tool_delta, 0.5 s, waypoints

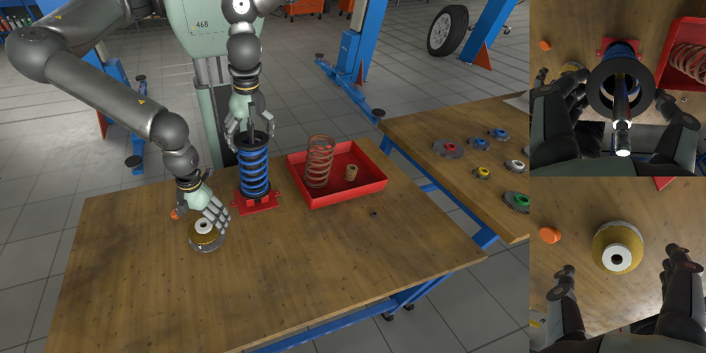R -194 591 410, 0 100 0, 96 0 -28, 126, tips 0 -76 145, 23 74 147, 0 74 147, -23 74 147. L -49 415 556, -1 100 0, 95 1 30, 98, tips 0 62 143, 23 -47 147, 0 -53 146, -23 -48 147. Base. Camera 686, -1 72 70, 100 2 0

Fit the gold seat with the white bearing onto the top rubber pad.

R500500500t500501500i500500500m500499500r500500500 L500500500500500500521t500508501i500480500m500485500r500481500 B500500500
